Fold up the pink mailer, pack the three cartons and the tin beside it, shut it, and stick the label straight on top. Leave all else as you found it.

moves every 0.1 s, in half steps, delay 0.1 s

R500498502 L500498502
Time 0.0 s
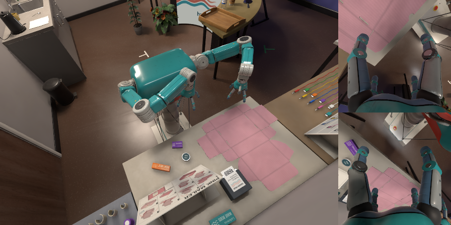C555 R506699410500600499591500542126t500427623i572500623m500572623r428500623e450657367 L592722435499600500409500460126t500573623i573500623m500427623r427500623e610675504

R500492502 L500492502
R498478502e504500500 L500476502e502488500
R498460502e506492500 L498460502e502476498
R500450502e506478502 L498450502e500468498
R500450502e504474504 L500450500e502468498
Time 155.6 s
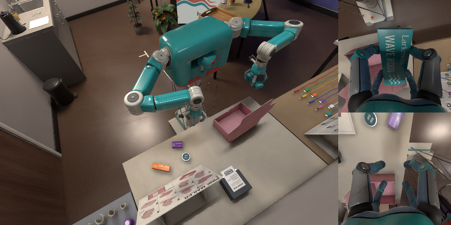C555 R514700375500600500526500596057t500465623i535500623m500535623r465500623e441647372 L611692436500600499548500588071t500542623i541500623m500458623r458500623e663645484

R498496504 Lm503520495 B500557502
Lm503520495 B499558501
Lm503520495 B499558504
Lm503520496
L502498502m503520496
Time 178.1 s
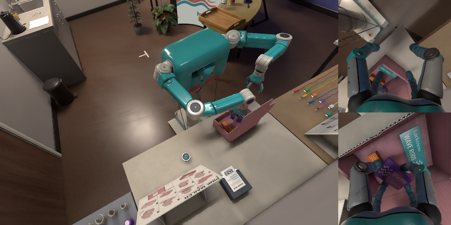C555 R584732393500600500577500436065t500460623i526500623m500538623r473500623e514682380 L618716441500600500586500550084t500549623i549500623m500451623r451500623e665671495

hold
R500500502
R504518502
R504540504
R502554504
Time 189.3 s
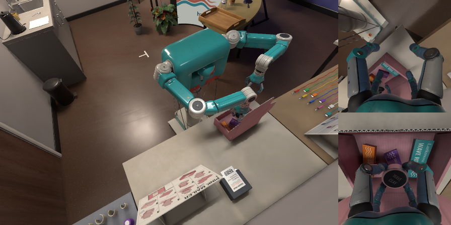C555 R587732396500600500596500474047t500471623i530500622m500532623r469500622e517681382 L618715441500600500586500550084t500549623i549500623m500451623r451500623e665671495

hold
R500516500
R500534500
R500544500
R498544500
R498540502
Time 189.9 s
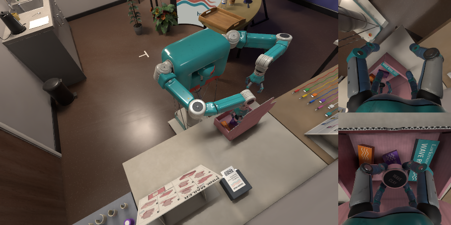C555 R587738396500600500596500474047t500471623i530500622m500532623r469500622e516685382 L618716441500600500586500550084t500549623i549500623m500451623r451500623e665671495

R500532502
R500524502m499480493
R498518500m499480493
R498512500m499480493
R500508502m499480493
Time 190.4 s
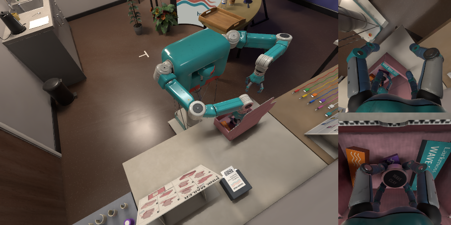C555 R587747396500600500596500474047t500471623i530500622m500532623r469500622e516690384 L618715441500600500586500550084t500549623i549500623m500451623r451500623e665671495

Rm499480493
Rm499480493
Rm499480494
Rm499480494
Rt500511497i486500496m499485496r515500496
Rt500504499i495500499m500495499r505500499
Rt500499500i501500500m500501500r499500500
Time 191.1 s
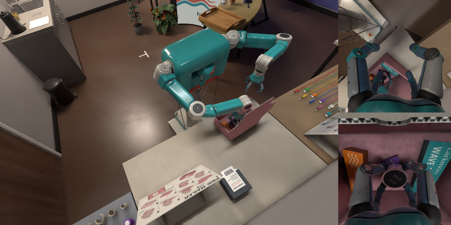C555 R587749396500600500596500474048t500471623i530500623m500532623r469500622e516690384 L618715441500600500586500550084t500549623i549500623m500451623r451500623e665671495

Rt500498500i502500500m500502500r498500500
Rt500497500i503500500m500503500r497500500
Rt500496500i504500500m500504500r496500500
Rt500493500i504500500m500505500r495500500
Rt500495500m500506500r498500500
Ri502500500r499500500
Rm500504500
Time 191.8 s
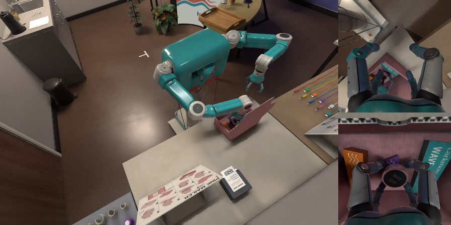C555 R587749396500600500596500474061t500463623i536500623m500538623r463500623e516690384 L618715441500600500586500550084t500549623i549500623m500451623r451500623e665671495

Ri501500500
Rm500498500
R500494502m500496500
R500488502
R498478502
R498462500
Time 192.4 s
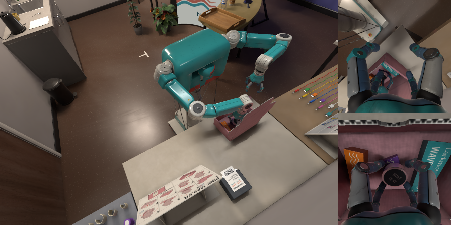C555 R587747396500600500596500474062t500463623i537500623m500538623r463500623e516690384 L618716441500600500586500550084t500549623i549500623m500451623r451500623e665671495

R500446500e501468490
R500438502
R500442502
R498462502
hold
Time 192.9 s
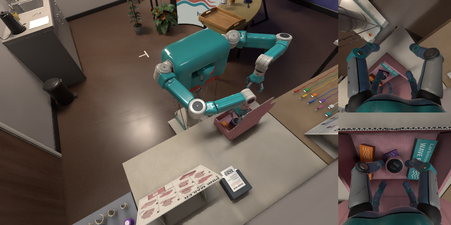C555 R587734396500600500596500474061t500463623i537500623m500537623r463500623e516683382 L618715441500600500586500550084t500549623i549500623m500451623r451500623e665671495

hold
hold
R498472500502480494500t500508500i492500500m500492500r508500500 L513482489495514508500t500491500i491500501m500509501r508500500
R490446497505460488500t500512500i488500500m500489500r511500500 L528466474491528515500t500488500i487500501m500513501r512500500
R465436487505454486500t500512500i488500500m500489500r511500500 L539454461487534517500t500488500i488500500m500512500r512500500
R435440477505454486500t500505500m500492500r508500500 L544448449485536517500t500488500i488500500m500512500r512500500
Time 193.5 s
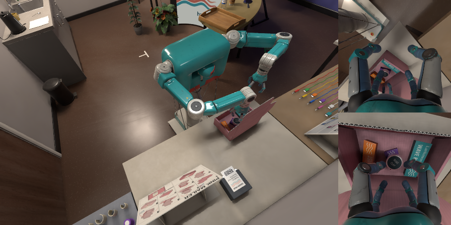C555 R586728395504600502599496488050t500469623i532500623m500532623r468500623e514680379 L621712438494600497591507541072t500542623i543500623m500457623r457500623e666670497

R416448470505454486500t500504498i494500498m500494498r506500498 L544448439485534515500t500488500i488500500m500513500r512500500
R412454470503456486500t500503500i497500500m500498500r502500500 L541456433483534515500t500488500i488500500m500512500r512500500
R410458469501456484500t500503499i496500499m500497499r503500499 L537464426481534513500t500494500i493500500m500507500r507500500
R410458467499456484500t500507498i490500497m500491497r509500497 L536470422481534513500t500495499i492500498m500507498r508500498
R410458467499456484500t500499500i500500501m500500501r499500500 L532472424479532513500t500497500i496500500m500504500r504500500
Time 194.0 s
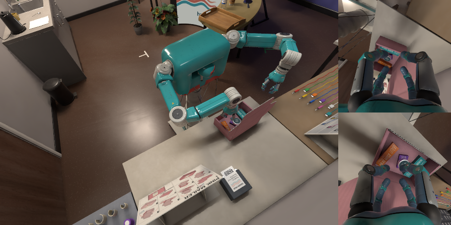C555 R565714388516598509594482530034t500477623i523500622m500524622r476500622e488678367 L632701421476596487597525508038t500525623i527500623m500474623r473500623e665669494

R412458466499456484500t500504499i494500498m500495498r505500498 L529476430479532511500t500496499i495500498m500505498r505500498
R423456458497456482500t500498502i504500502m500502502r497500502 L524482444477532510500t500492497i489500496m500512496r511500496
R442454446495456482500t500502500i496500499m500497499r503500500 L517486459477530510500t500499500i498500500m500502500r502500500
R485458433495456482500t500498501i504500502m500502502r498500502 L510492479486518505500t500496499i493500498m500507498r507500498
R528462424493456479500e516486497 Lt500502501i502500501m500498501r498500501
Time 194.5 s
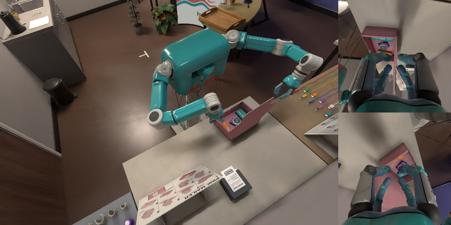C555 R544703376527595516569470566027t500480622i519500622m500520622r480500622e462676365 L639695403460589479590534473022t500518621i517500621m500483621r482500621e661672482

R547468425491456479500 L500496500498500500500t500502501i504500502m500496502r497500502
R551472433491458479500 Le502494504
R544478445490460477500 L500498504t500502501
R531484460488462477500
R516492479491476485500 Lr499500500
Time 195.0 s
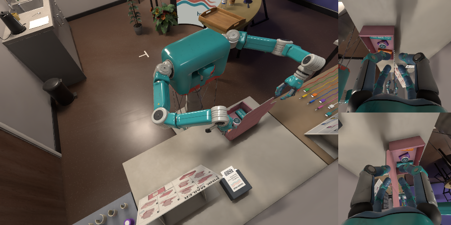C555 R555695357537590523531464588029t500479623i521500623m500521623r479500623e471673364 L639695402459588477589534470028t500521623i521500623m500479623r479500623e661671482

hold
hold
hold
hold
hold
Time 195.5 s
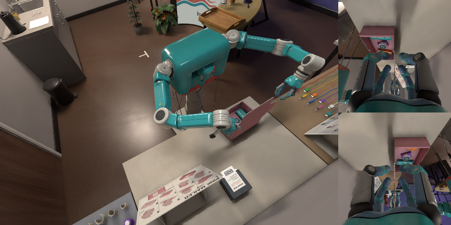C555 R557694354540588524519466592029t500479623i521500623m500521623r479500623e473673364 L639695402459588477589534470029t500521623i521500623m500479623r478500623e661671482

R511522509 L488522495
R523546516 L477546488
R525550516 L475550488
R519540513 L481540491
R513526511 L484526495
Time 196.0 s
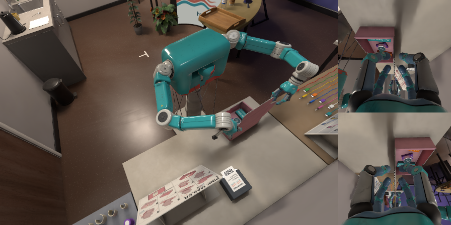C555 R562703356540588524519466592030t500479623i521500623m500521623r479500623e475678365 L635704400459588478589534470029t500521623i521500623m500479623r478500623e661675481

R507516509502504502500 L490516497502496500500
R502508504510522507500 L494506500510478505500
R500502504517540509500 L496500502517458511500
R498496504521548512500 L498498504519450511500
R498494506519552511500 L498496506519448511500
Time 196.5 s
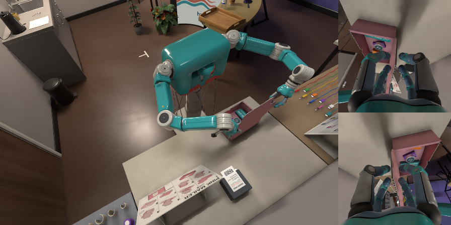C555 R563707358540588524539460583030t500479623i521500623m500521623r479500623e476681366 L633708399459588477591540493029t500521623i521500623m500479623r478500623e660678481

R495496516512564507500 L489496515511436509500e516492533
R490498529504578502500 L480496525504424502500
R491496539502584502500 L472496528500416500500
R497496542502586502500 L466496522500412502500
R505498538500588500500t500501500 L463498513500412502500
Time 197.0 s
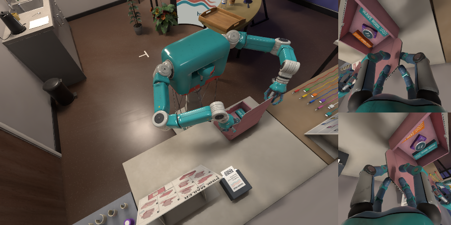C555 R562707364546589500583457536031t500477623i521500623m500521623r479500623e469681365 L629708403477589460573543553030t500522623i521500623m500479623r478500623e664676491

R511498539500588500500m500501500 L461498509500412502500m500499500
R517498537502586500500 L460498503500414502500
R522498532502584502500t500502500 L462498495500416502500m500498500
R524498526500580502500e587488512 L467498490502418500500t500498500
R527498522500574502500e585466514 L469498488502424500500
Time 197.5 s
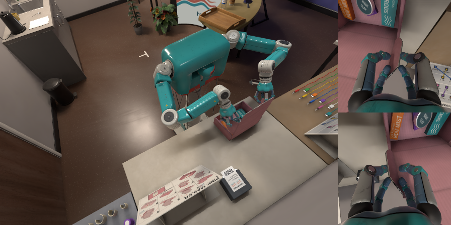C555 R565707372532589467584457466031t500478623i522500623m500522623r479500623e481680366 L620708404513589455513543589030t500523623i521500623m500479623r478500623e661675483

R525498518500564500500e571448513 L475498488500436500500
R519498511500550500500e553450512 L483498489500450500500e468480448
R510498507500528500500e529472508 L490496493500472500500e482474471
R502498502500504502500e510484503 L496496498500496498500t500499499
R496498500495470510500e488480495 L502498504507530492500m500500501
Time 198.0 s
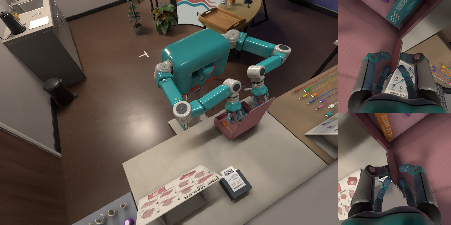C555 R570707374514589456562458434029t500479623i522500623m500522623r479500623e497670369 L616708402531589466474543587031t500522624i521500623m500477623r478500623e653672467

R492496497493440518500 L507498509511558485500
R488496497491428519500t500499500 L509496509513572481500m500501500
R486498495491424519500 L511498509513576481500
R481498489495420512500 L519496511507580488500e532500558
R473496480498416504500 L529496512502584496500
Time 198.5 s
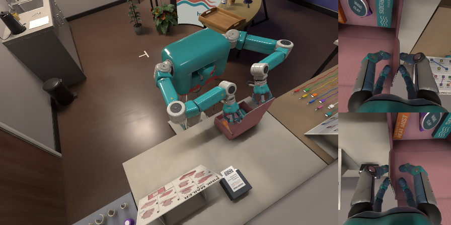C555 R567707373525589461593467484031t500478623i522500623m500522623r479500623e490666367 L618708403521589459532533589030t500521623i521500623m500478623r478500623e657668474

R474496474500418500500 L533496510500582500500
R478494474500426498500 L532494506498574500500
R479480486500450498500 L523480510498550500500t500500501
R478462500500476498500 L513462519500524500500
R471440510 L506442530t500501500
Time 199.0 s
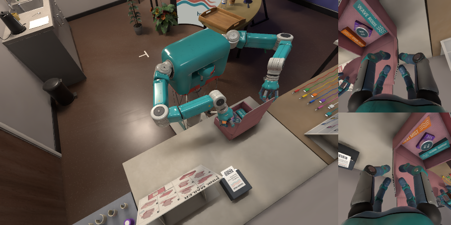C555 R561704368543589483585467540031t500478623i522500623m500522623r479500623e469666364 L625705406493589454577534554029t500521623i521500623m500478623r478500623e665668491

R467432514 L503432536
R477454510 L502454526
hold
L500498500
hold
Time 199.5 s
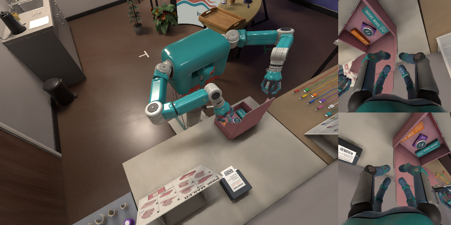C555 R556694370543589484585466542031t500478623i522500623m500522623r479500623e464660364 L626695411493589454578533553030t500522623i521500623m500478623r478500623e666662497

R496496506500496502500t500496500i504500500m500504500r495500500 L500492500500504498500
R478502527509480511500t500492500i508500500m500508500r492500500 L503472492500526496500
R459510547521464518500 L505452484500548496500
R450516557527456522500 L505444480500558494500
R454520557524454524500 L502444478501560490500
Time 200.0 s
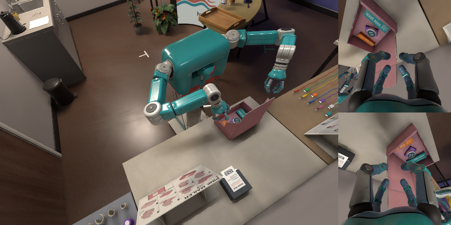C555 R550696377536593500579469554044t500471623i528500623m500528623r472500623e462661364 L627688409484589458589531532030t500522623i521500623m500478623r478500623e665661495

R477534542506454523500 L481446459498558474500
R500552526488452521500 L458450437493556457500
R509560519481450519500 L445452426492556447500
R513564517479450519500 L443456428492550449500
R523580512478452521500 L434470435492530469500
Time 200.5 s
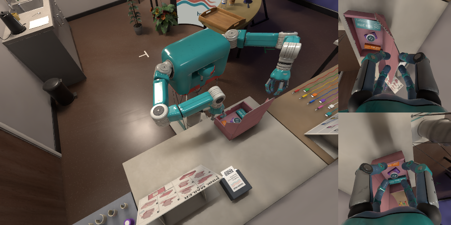C555 R547709386512599508552486585046t500470623i529500623m500530623r471500623e469665364 L619675393493592463598499479030t500522623i521500623m500478623r478500623e657653475

R534592506482454521500 L430488445497510490500e446478436
R526578504491472513500 L441500460
R508552503 L458500473498500500500
R498524504 L477498488
R498504502498500498500
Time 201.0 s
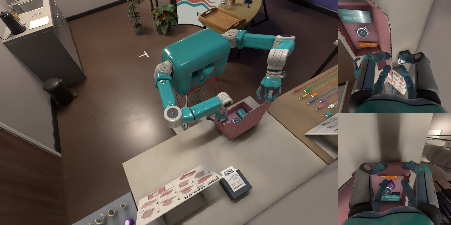C555 R551729387499600500528500596046t500470623i529500623m500530623r471500623e483673365 L604673381498592461595490470030t500522623i521500623m500478623r478500623e644648459

R500496502
hold
R498500502 L498502502
R496510502 L500520502
R496522502 L500540500
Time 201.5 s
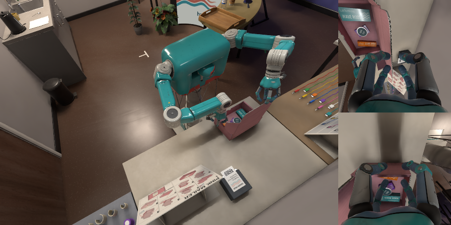C555 R551730387500600500528500596046t500470623i529500623m500530623r471500623e483674365 L604674381498592461595490470030t500522623i521500623m500478623r478500623e644648458

R498524502 L500544500
R498520504 L498536502
R498514502 L500526504
R498518502r499500501 L500520502
hold
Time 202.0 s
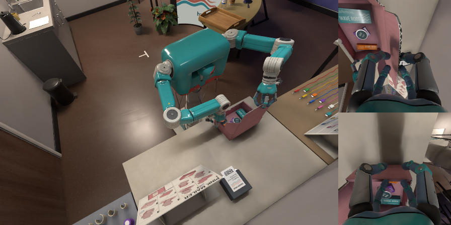C555 R551734388501600500528500596046t500470623i529500623m500529622r471500622e482677366 L604684381498592460595490470030t500522623i521500623m500478623r478500623e646654459

R496518500m500501502 L500502498
Rr498500502
Rm500501503
hold
Rr497500503
Rm500502503 L500498498
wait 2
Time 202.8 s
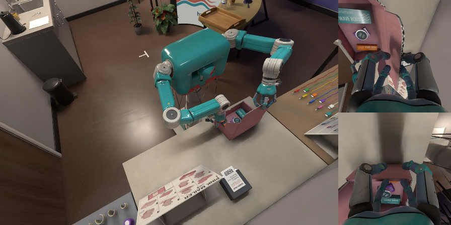C555 R551733388502600500528499596045t500470623i529500623m500529623r472500623e482677366 L604686381498592461595490470030t500522623i521500623m500478623r478500623e646655459

Rr496500502 L500498498t500496500i495500500m500505500r505500500
Rm500503503
Lt500496500i495500500m500505500r505500500
Rr495500502 Lt500496500i495500500m500505500r505500500
Lt500496500i495500500m500505500r505500500
Rm500504503 Lt500496500i495500500m500505500r505500500
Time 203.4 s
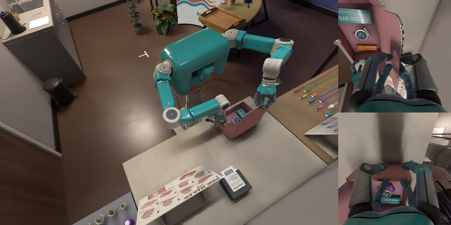C555 R551733388502600500528499596045t500470623i529500623m500529623r472500623e482677366 L604685381498592460595490470019t500516623i516500623m500484623r484500623e646655459

Lt500496501i494500500m500506500r505500500
Rr494500502 Lt500496501i494500500m500506500r505500500
Lt500495500i499500499m500506499r506500499
Rm500505503 Lt500494499m500506499r501500499
Lt500498499i495500498m500503499r504500498
Rr493500502 Lt500490494i481500491m500516490r517500490
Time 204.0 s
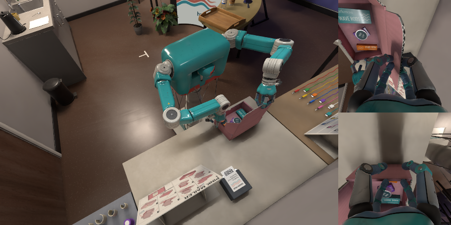C555 R551733388502600500528499596045t500470623i529500623m500529623r472500623e482677366 L604685381498592460595490470006t500510624i512500624m500490624r488500624e646655459

Lt500481486i470500480m500528478r530500479
Rm500506503 Lt500475481i464500470m500534469r536500470
Lt500477482m500533470r534500471
Rr492500502 Lt500478483r533500472
Lt500478484
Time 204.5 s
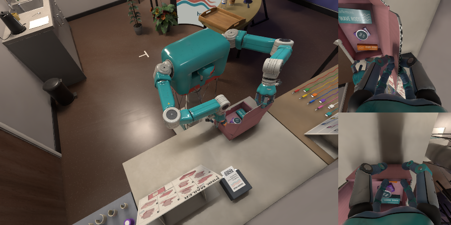C555 R551733388502600500528499596045t500470623i529500623m500529623r471500623e482677366 L604686381497592461595490470002t500508622i509500623m500492623r491500623e646655459

hold
Rm500507503
Rr491500502
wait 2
Rm500508503 L498498504496500498500
Rr491500502 L491500517492500495500
Rr490500502 L488504525479500488500
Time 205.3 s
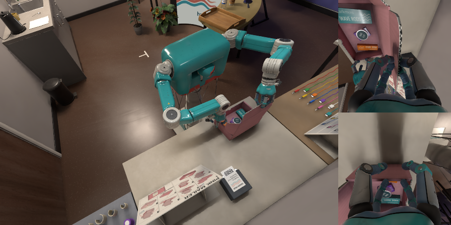C555 R551733388502600501528499596045t500470623i529500623m500529623r471500623e482677366 L603686382498592460595489470002t500508622i509500623m500492623r491500623e646655459

L488512525462498477500i466499469r532499473
L488520523448498470500
Rm500509503 L493528518442500468500
L497534512440500468500
L500540506438500466500
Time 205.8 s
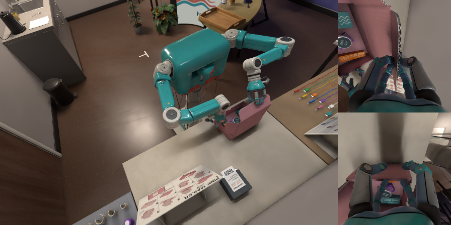C555 R551733388502600500528499596045t500470623i529500623m500529623r470500623e482677366 L600689387516566426589457482002t500508622i508500623m500493622r491500623e652658465

L502542502440500466500
L502542500442500468500
Rm500510503 L504542496450498474500t500479485i468499471m499532472r531499474
L505540492463498481500
L507538488473498484500
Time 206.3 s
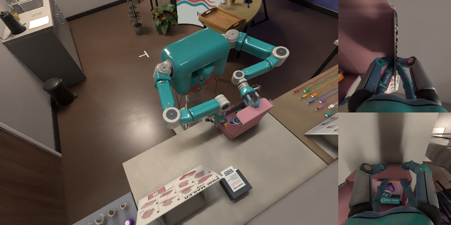C555 R551733388502600500528499596045t500470623i529500623m500529623r470500623e482677366 L600696387528514405573433511001t500508622i507500622m500493622r492500622e652676466

L509536489479500486500
Rm500511503r492500503 L507530490489500491500
hold
L502516496
L502514498504500500500
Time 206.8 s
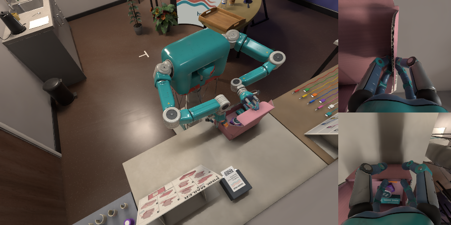C555 R551733388502600500528499596045t500470623i529500623m500529623r470500623e482677366 L601700386528497404567429522001t500507622i507500622m500493622r492500622e650683466

Li468499471m499532472r531499475
Rm500512503 Lt499480486i468499471m499532472r531499475
Li468499471m499532472r531499475
Rt500495500i506500500m500518502r486500502 L502508498508498503500t500489494i481499487m499518488r517499489e498492496
Rm500520502r485500502 L500500502516498505500t500499500i499500500m500501500r501500500
Rm500521502r484500501 L495492510522498508500t500501500i501500500m500499500r499500500
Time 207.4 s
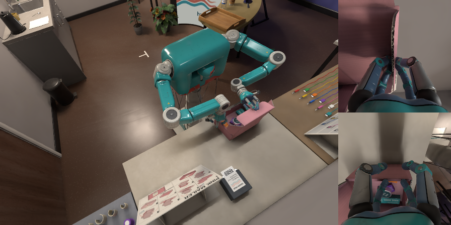C555 R551733388502600500528500596046t500469623i530500623m500529623r470500623e482677366 L601700386528497404568430522001t500507622i507500622m500493623r492500622e650683466

Rt500498500m500521502r483500502 L491482515523498512500t500502500i502500500m500498500r497500500
Rm500521502r484500501 L491474517529500516500t500503499i503500499m500497499r496500499
L493468518539500521500t500508500i509500499m500491499r492500500
R498514504m500520502r486500502 L493464518544500523500t500519500i520500499m500480499r481500500
R498502504m500520502 L493462516546500523500t500529499i525500500m500475500r476500500
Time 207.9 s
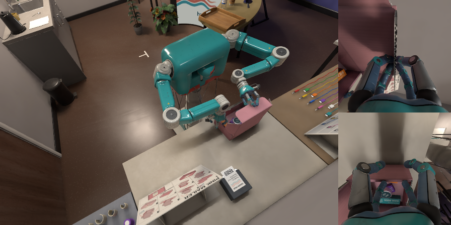C555 R551734387502600500528500596056t500465623i535500623m500534622r463500623e482677366 L599695390527524407576436505010t500513622i511500622m500489623r487500622e652674466

R498484504 L500462522541500521500t500519500i519500501m500481501r482500500
R500458504m500509501r495500501 L513462539525500514500t500508501
R492438497504510494500m500490500r508500499 L531472548514508507500
R477440484515530483500m500484499r511500499 L549486544506522502500
R466446475522544475500r511500499 L558494536502532500500t500499500
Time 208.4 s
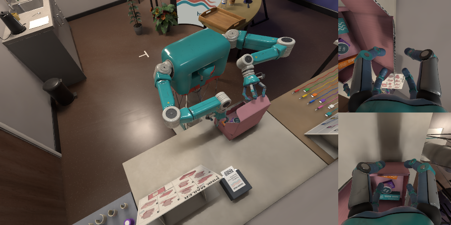C555 R550726387502600501531498595072t500465623i535500623m500550625r454500625e480673365 L602686398519554418585449486057t500536623i534500623m500466623r465500623e657661473

R464446473524548472500m500492499r506500499 L560496534500534500500
R470452476522542473500m500496499e411492506 L552496534505516516500
R480466476519532481500e433496507 L540498529517486547500
R486476477519524485500e455498507 L532502522525466568500
R490480475521522487500 L530504522529460574500e503488542
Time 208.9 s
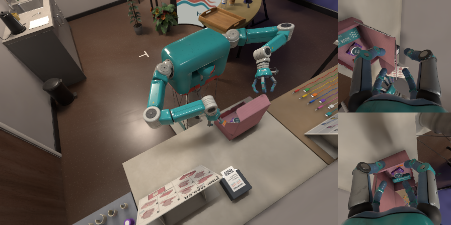C555 R543713381528595515561470574058t500465623i535500623m500536623r464500623e457671365 L615686407497560420589465471056t500535623i535500623m500465623r465500623e666658502

R490478477519522487500 L530504524529460574500
R487478479519524487500 L530502526529458574500
R487482479519524487500 L530504526531458574500
R490480477519522487500 L532504524531460574500
R492478471521528481500 L539512515529466572500
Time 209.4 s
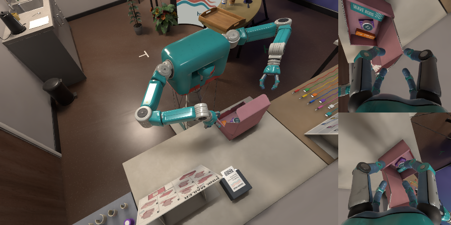C555 R541708375543587525570451552057t500465623i535500623m500535623r464500623e446672367 L624688414479572434592537510056t500535623i535500623m500465623r465500623e667656514

R499478462524540470500 L552522498525474570500
R505480454525548462500 L561532486523480570500
R507480452525550462500 L563534482523482568500
R511482457532540470500 L555532482524484564500
R517488463545524483500 L539526481526488556500
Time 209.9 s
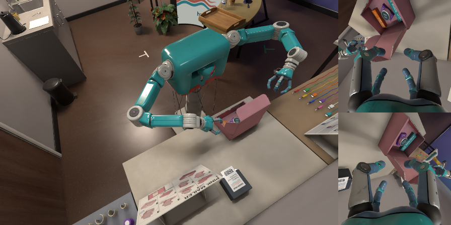C555 R542702364573565520564424511057t500465623i535500623m500535623r464500623e434677373 L638694413448563442545578544056t500535623i535500623m500465623r465500623e667665517

R521494465555512492500 L528522478526490550500
R522496470556506496500 L526522476527492548500
R516496479542504497500 L519518483521494538500
R507496492520502497500 L509506493
L500498502502500502500
